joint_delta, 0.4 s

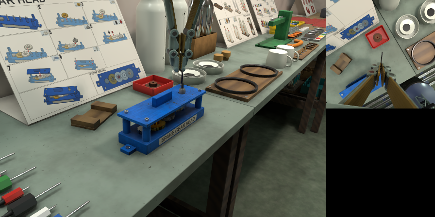R joints -11 57 92 1 30 48, 870 161 121, 1 1 -100, -62 -78 -2, 3. Torso joints 233. Base. Camera 464 774 331, 53 -73 -42, -80 -60 4

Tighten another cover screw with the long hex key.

R503497510493502695497
